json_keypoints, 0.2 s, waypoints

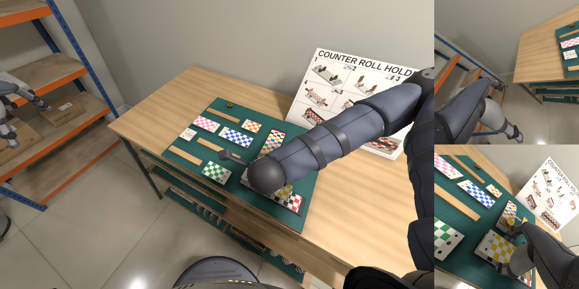R 385 -158 61, 0 -2 -100, 82 -57 1, 51, tips 15 13 125, 23 79 125, 6 80 125, -10 43 56, -22 42 50. L 449 414 271, 0 0 -100, -100 0 0, 96, tips 15 12 123, 23 -106 124, 6 -106 125, -10 -40 67, -21 -39 60. Base. Head -3 51. Camera 126 -4 561, 63 -4 -78, -6 -100 0
{"right": {"points": [384.6, -156.5, 181.3, 355.1, -138.2, 61.0, 414.0, -178.6, 61.6], "thumb": [14.6, 13.0, 124.6], "index": [23.4, 79.4, 125.2], "middle": [6.5, 79.6, 125.0], "ring": [-10.0, 43.2, 55.6], "little": [-22.0, 41.9, 50.4]}, "left": {"points": [449.2, 413.6, 390.6, 391.0, 413.9, 270.7, 507.0, 414.0, 270.5], "thumb": [15.1, 12.3, 123.0], "index": [23.2, -105.6, 124.3], "middle": [5.9, -106.2, 125.3], "ring": [-9.9, -40.0, 66.5], "little": [-21.0, -39.1, 60.0]}, "base": [0.0, 0.0, 0.000], "head": [-0.059, 0.891]}

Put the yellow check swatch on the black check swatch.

{"right": {"points": [384.7, -157.0, 167.9, 361.4, -142.9, 47.6, 408.0, -175.0, 48.1], "thumb": [16.6, 26.0, 123.6], "index": [23.4, 74.4, 125.2], "middle": [5.9, 73.7, 124.5], "ring": [-10.2, 43.5, 55.6], "little": [-21.3, 41.1, 50.9]}, "left": {"points": [449.3, 413.7, 390.6, 391.0, 413.9, 270.7, 507.0, 414.0, 270.5], "thumb": [15.0, 12.0, 123.1], "index": [22.6, -105.6, 124.2], "middle": [5.5, -106.2, 125.3], "ring": [-9.9, -40.2, 66.3], "little": [-21.4, -39.2, 60.2]}}
